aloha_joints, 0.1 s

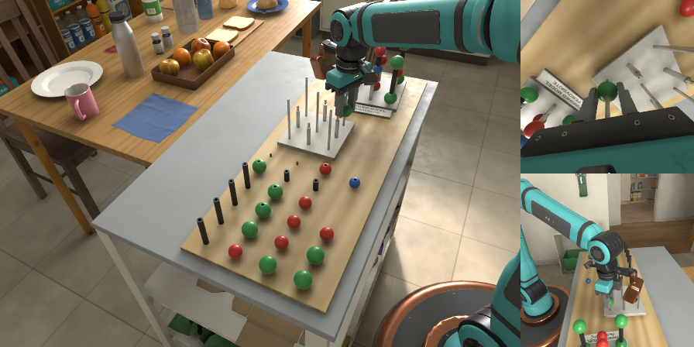R joints 36 1 110 0 69 -11, 538 -340 77, 0 1 -100, 42 91 0, 34. Camera 288 502 689, 39 -61 -69, -88 -47 -7
[0.620, 0.016, 1.914, 0.005, 1.212, -0.187, 0.31]

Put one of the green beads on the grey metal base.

[0.620, 0.017, 1.912, 0.005, 1.215, -0.187, 0.42]
